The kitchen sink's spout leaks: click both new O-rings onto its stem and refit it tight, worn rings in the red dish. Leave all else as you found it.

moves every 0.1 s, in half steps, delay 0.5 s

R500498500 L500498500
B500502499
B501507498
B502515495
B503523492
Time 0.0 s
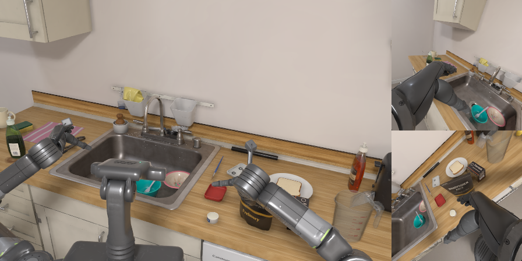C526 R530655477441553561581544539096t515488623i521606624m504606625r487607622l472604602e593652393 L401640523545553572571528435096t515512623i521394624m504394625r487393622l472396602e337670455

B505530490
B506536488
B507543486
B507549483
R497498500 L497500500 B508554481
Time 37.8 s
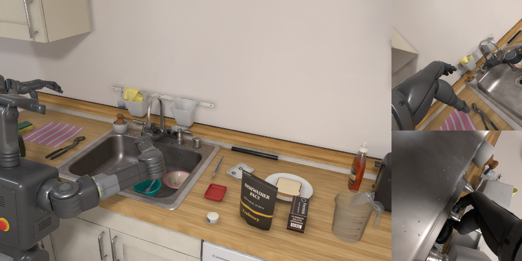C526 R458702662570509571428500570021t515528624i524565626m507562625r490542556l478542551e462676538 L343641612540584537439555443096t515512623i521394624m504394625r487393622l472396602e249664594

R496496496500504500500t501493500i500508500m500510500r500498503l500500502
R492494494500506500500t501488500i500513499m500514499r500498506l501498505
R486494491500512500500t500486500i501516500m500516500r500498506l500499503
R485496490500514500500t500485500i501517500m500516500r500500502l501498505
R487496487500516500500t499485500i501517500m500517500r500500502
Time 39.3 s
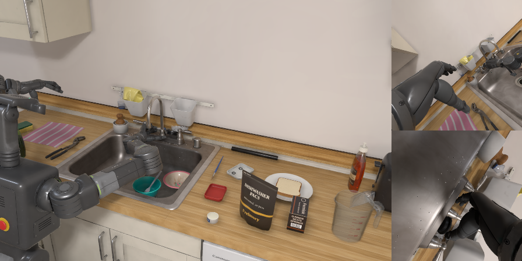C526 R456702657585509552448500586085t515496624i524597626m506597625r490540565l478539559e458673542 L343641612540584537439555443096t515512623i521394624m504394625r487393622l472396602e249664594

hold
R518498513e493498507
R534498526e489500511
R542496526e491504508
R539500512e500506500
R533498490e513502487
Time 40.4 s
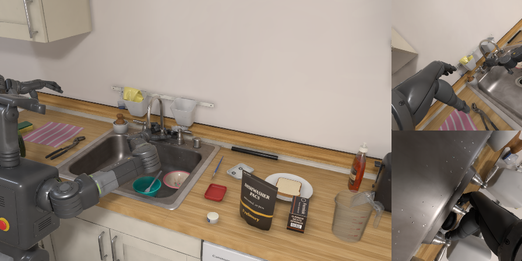C526 R463702660588509546453500588085t515496624i524596626m506597625r490540566l478539560e456673544 L343641612540584537439555443096t515512623i521394624m504394625r487393622l472396602e249664594

R482500473i500488502e506498494
R489500469i500487502m501495500
R502500467i500487502m501494500
R507500470i500487502m501494500
R499500479i500488502m500493500
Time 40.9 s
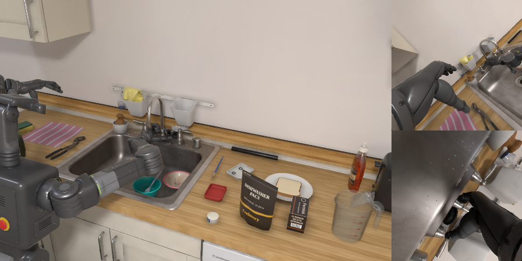C526 R465702655588509547453500588089t515496624i524604624m506598625r490540566l478539560e459672540 L342641612540584537439555443096t515512623i521394624m504394625r487393622l472396602e249664594

R486500491
R480500522i500495501m500498500
R482496548i500505499m500502500
R506496552i500508499m500503500
R528498540e480504520
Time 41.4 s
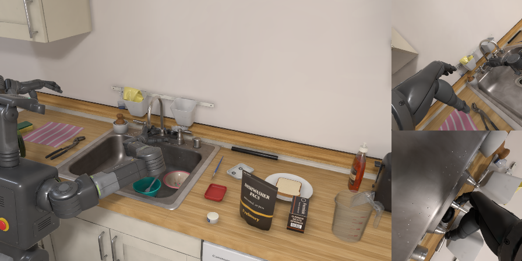C526 R460701649587509548452500588087t515497624i524598625m506600625r490540566l478539560e462672537 L342641612541584537439555443096t515512623i521394624m504394625r487393622l472396602e249664594

R541498525e490502510
R541496510e499502501
R535498491e513502487
R526498472e523498478
R506496469
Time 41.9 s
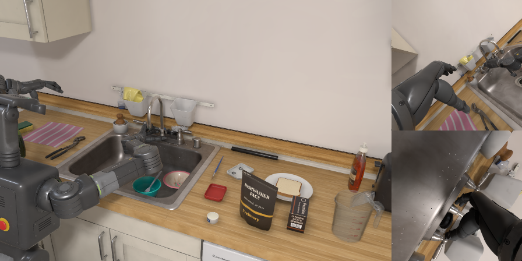C526 R458702656588509546453500588083t515496624i524594626m506596625r490540566l478539560e457673543 L343641612540584537439555443096t515512623i521394624m504394625r487393622l472396602e249664594

R492496474
R482498476i500492502
R478498477i500490502
R481498471i500488502
R488498467i500487502m500495500
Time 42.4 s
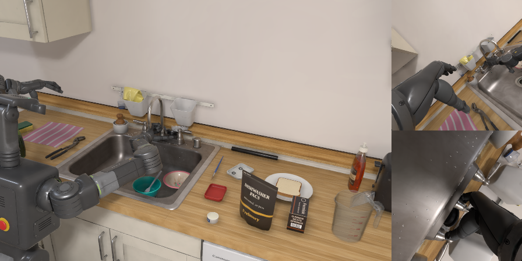C526 R466702658588509547453500588087t515496624i524601624m506597625r490540566l478539560e458673542 L343641612540584537439555443096t515512623i521394624m504394625r487393622l472396602e249664594

R502500467i500487502m500494500
R509500472i500487503m500494501
R499500479i499488503m500493501
R486500491
R480500522e474500531
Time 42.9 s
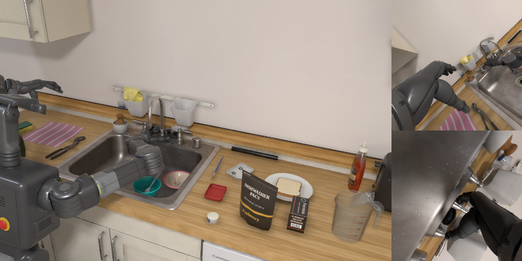C526 R462702653588509547453500588091t515496624i524603624m506601625r490540566l478539560e460672540 L342641612540584537439555443096t515512623i521394624m504394625r487393622l472396602e249664594

R484498549i500505499m500502500e461500543
R506496552i501508498e467504535
R529498539i501508498e481508521
R541498525e493508507
R541498510m500501500e500506500
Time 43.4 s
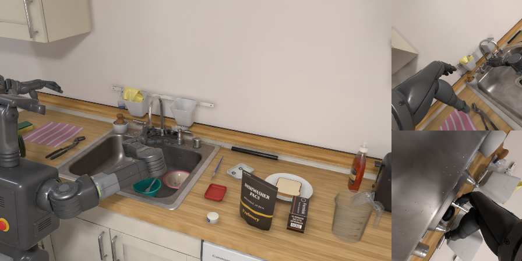C526 R460702648588509547453500588082t515497624i523591627m506595626r490540566l478539560e462672537 L343641612540584537439555443096t515512623i521394624m504394625r487393622l472396602e249664594

R534496489e513500487
R523498472
R506496472
R492496474i500495501
R482498476i499492502
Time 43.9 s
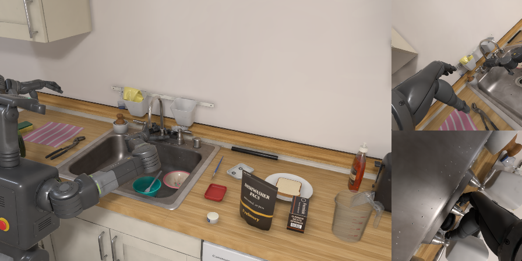C526 R462702659588509546454500589085t515496624i524597625m506596626r490540566l478539560e456673544 L343641612540584537439555443096t515512623i521394624m504394625r487393622l472396602e249664594

R476498476i499490503
R482498473i499488503
R489498469i499486503m501495499
R502498467i500486503m501493499
R507500470i500486503m501493500
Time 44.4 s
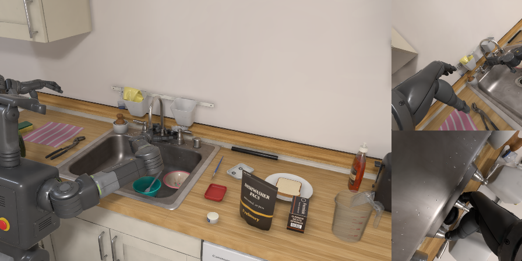C526 R465702656588509547453500588089t515496624i524604623m506597626r490540566l478539560e459673540 L342641612540584537439555443096t515512623i521394624m504394625r487393622l472396602e249664594

R499500479i500487502m501493500
R486500491e491494508
R480500522m500499500e473498532
R484496549i500505499m499503501e463502542
R506500552i500508499e468508536
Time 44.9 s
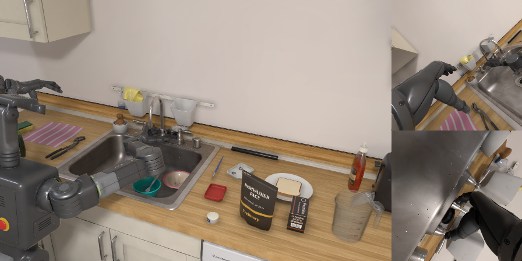C526 R460701651587509548452500588089t515497624i524600625m506600625r490540566l478539560e462672538 L342641612541584537439555443096t515512623i521394624m504394625r487393622l472396602e249664594

R529496541i500509499
R541498525i500504499
R541496510
R534498489
R524496471
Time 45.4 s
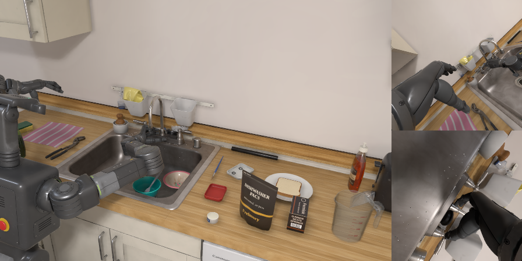C526 R457702653588509547453500588080t515496624i523588627m507595625r490540566l478539560e458672541 L343641612540584537438555443096t515512623i521394624m504394625r487393622l472396602e249664594

R506496469
R492498474
R480498477i500492502
R478498477i500490503
R482498473i500488503e504492493
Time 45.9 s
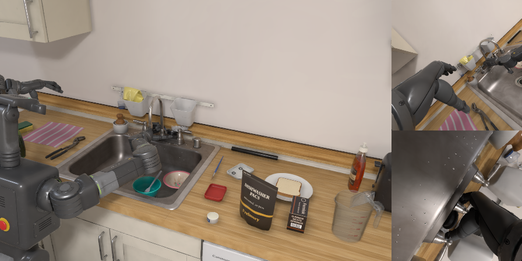C526 R465702660588509546453500589085t515496624i524597625m506597626r490540566l478539560e457674543 L343641612540584537439555443096t515512623i521394624m504394625r487393622l472396602e249664594

R489498469i500487503m501495499
R500498466i500486502m501493499
R507502470i499486502
R499502479i499487502m500493500
R487502493
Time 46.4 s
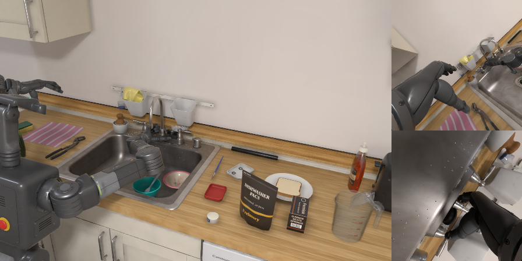C526 R463702654588509547453500588091t515496624i524604624m506601626r490540566l478539560e460673540 L343641612540584537439555443096t515512623i521394624m504394625r487393622l472396602e249664594

R480500522i500494501m500500501
R480496545i501506499m500503501
R488496537i501508499
Ri500508499
hold
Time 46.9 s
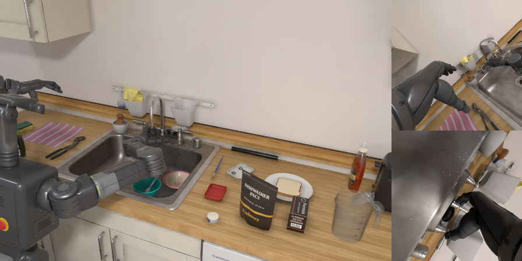C526 R460701649587509548452500588086t515497624i524597625m506597624r490540566l478539560e462672536 L342641612541584537439555443096t515512623i521394624m504394625r487393622l472396602e249664594

hold
hold
hold
R517498514e493498507
R535498527e490502510
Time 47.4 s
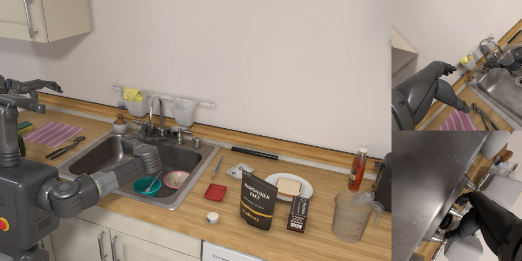C526 R457702655588509546454500589084t515496624i524595626m506596626r490540566l478539560e457673542 L343641612540584537439555443096t515512623i521394624m504394625r487393622l472396602e249664594

R542498526e491504508
R539500512
R534496489
R526496472
R507496470
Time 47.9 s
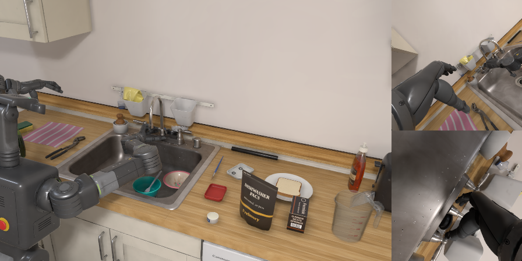C526 R458702656588509547453500588085t515496624i523597626m506597626r490540566l478539560e457673543 L343641612540584537439555443096t515512623i521394624m504394625r487393622l472396602e249664594

R492498474
R482498476i500492502
R479498476i500490502
R482498473i500488502
R488498467i500487502m500495499
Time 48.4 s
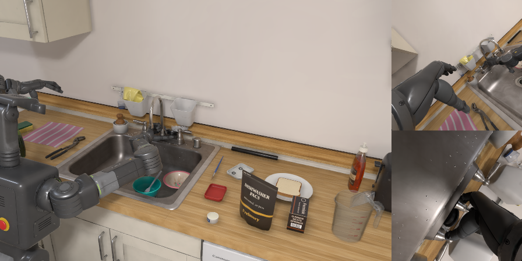C526 R466702658588509547453500588087t515496624i524601625m506597626r490540566l478539560e458673541 L343641612540584537439555443096t515512623i521394624m504394625r487393622l472396602e249664594

R502500467i500488502m500494499e513494485
R510500473i500488502m500494500e510494487
R502500482e503496497
R486500494m500498501e491500511
R477500525i500500501m500502500e476502529
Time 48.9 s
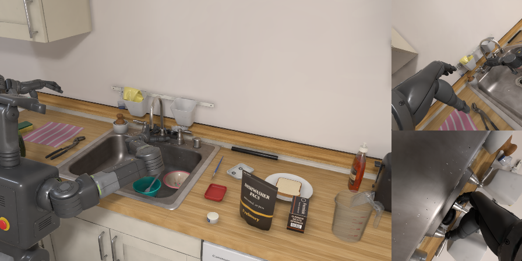C526 R461701653588509547453500588090t515496624i524602624m506601625r490540566l478539560e460673539 L342641612540584537439555443096t515512623i521394624m504394625r487393622l472396602e249664594

R480496545i500506499e464504541
R490496535i500507499m500502500
hold
hold
Ri500501500
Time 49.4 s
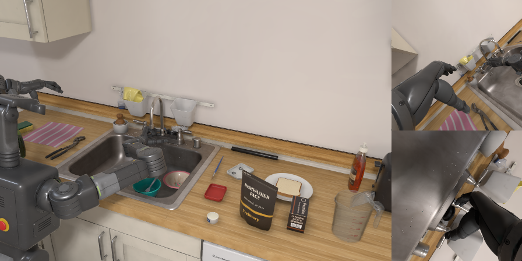C526 R460702648588509547453500588080t515496624i524589626m506594625r490540566l478539560e462672537 L343641612540584537438555443096t515512623i521394624m504394625r487393622l472396602e249664594

hold
hold
R499496484
R496494465501498499500
R494488436501494499500
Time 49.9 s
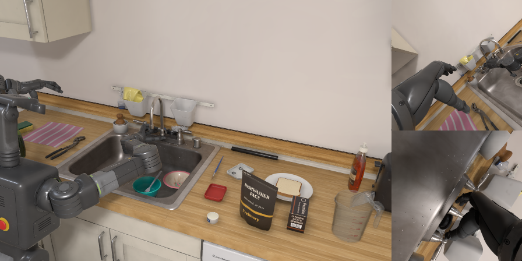C526 R457702655588509546453500588085t515496624i524596625m506597625r490540566l478539560e457672542 L343641612540584537439555443096t515512623i521394624m504394625r487393622l472396602e249664594

R491484414500492500500e547484440
R490480401500492500500e549480430
R490478401500492500500e545482426
R493464418500494500500e533482437
R494446439e522474451
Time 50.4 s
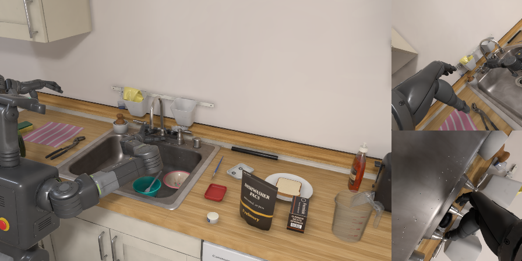C526 R456701652588509547453500588086t515496624i524597625m506597625r490540566l478539560e459672540 L343641612540584537439555443096t515512623i521394624m504394625r487393622l472396602e249664594

R495426466500498500500e510460465
R499408484
R504412487
R510428482
R523452472
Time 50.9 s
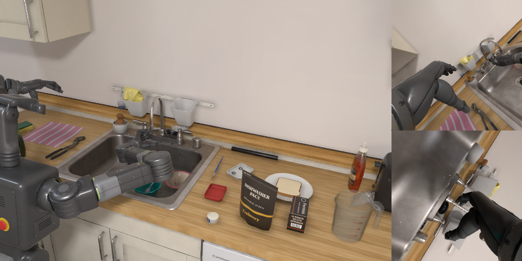C526 R454696629584508554446500584085t515496624i524597625m506597625r490540566l478539560e471668523 L343641612540584537439555443096t515512623i521394624m504394625r487393622l472396602e249664594

R536476465
R547492471
R553496479e512502458
R554498489e509502466
R552498496
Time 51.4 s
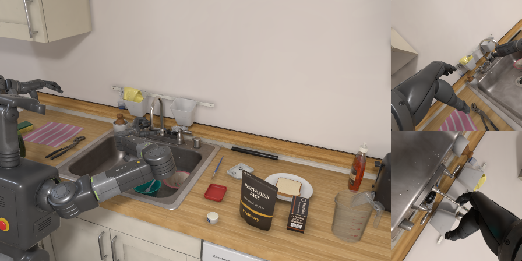C526 R454676623584508554445500584085t515496624i524597625m506597625r490540566l478539560e473658515 L343641612540584537439555443096t515512623i521394624m504394625r487393622l472396602e249664594

R552500502
R548498503
R523496503r500500501
R496496504
R460496508
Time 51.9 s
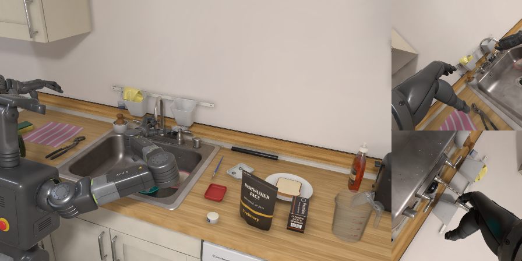C526 R465673618583508554445500584086t515496624i524597625m506597625r490540566l478539560e476659503 L343641612540584537439555443096t515512623i521394624m504394625r487393622l472396602e249664594

R433498512
R415502522e481484558
R409508530e474482573
R405510534e467484580
R408510534e461488580
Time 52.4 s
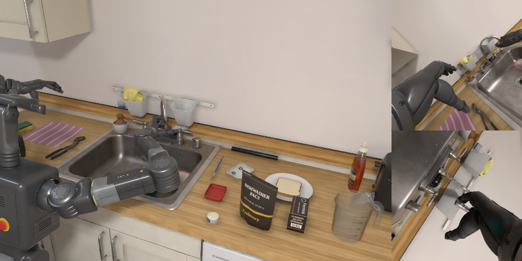C526 R474673619584509554446500584086t515496624i524597625m506597625r490540566l478539560e477660501 L343641612540584537438555443096t515512623i521394624m504394625r487393622l472396602e249664594

R423508539500502503500
R447504546499504504500
R489502558494506508500
R526498570493506513500
R550496574494506514500e476498532
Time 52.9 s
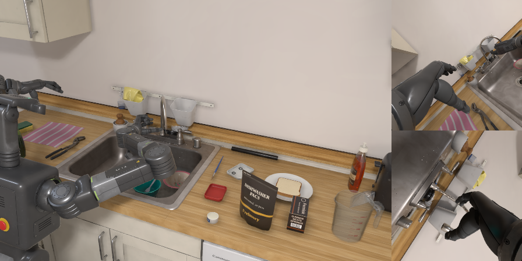C526 R453675625584509554446500584086t515496624i524597625m506597625r490540566l478539560e472657516 L343641612540584537439555443096t515512623i521394624m504394625r487393622l472396602e249664594

R553494569493506513500
R545492551494506511500
R531494534496504507500
R517496514
R506496503
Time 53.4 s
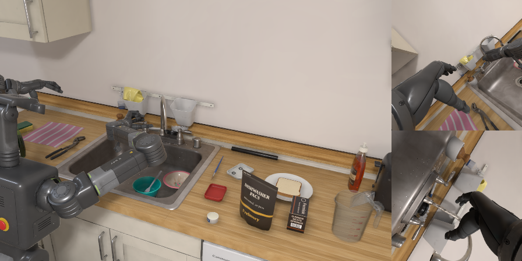C526 R444677640585515550449500586086t515496624i524597625m506597625r490540566l478539560e462656532 L343641612540584537439555443096t515512623i521394624m504394625r487393622l472396602e249664594

hold
hold
hold
hold
Rt517510502i500508498m500504500r500500501
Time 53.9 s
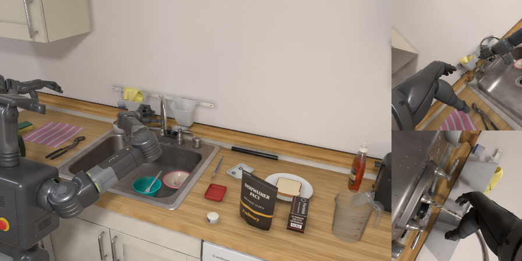C526 R454677652586524545453500588086t515496624i524597625m506597625r490540566l478539560e457656538 L343641612540584537439555443096t515512623i521394624m504394625r487393622l472396602e249664594

Rt544534496i501524490m500514499r500498514l500499506
Rt556560479i502535482m499533494r497524546l497508530
Rt537577460i502532479m498548480r493575547l487543543
Rt501573455i501519485m498533484r493604511l480575522
Rt483548469i501508492m499515488l483569497
Rt481523486i501506494m500507493r500523487l494532489
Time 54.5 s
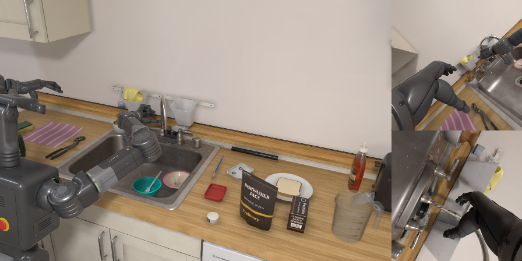C526 R454677652586524545453500588084t526502626i524602624m506600625r490540568l478539560e457656538 L343641612540584537439555443096t515512623i521394624m504394625r487393622l472396602e249664594

Rt490507498i500496503m500502498r500501498l500510493
Rt499499502i498472513m500483511r501489506l502499500
Rt506495503i497450510m500454515r502470510l504485506
Rt505495504i497453500m501443505r503451505l506466506
Rt503497502i499470492m501457494r503455495l506462499
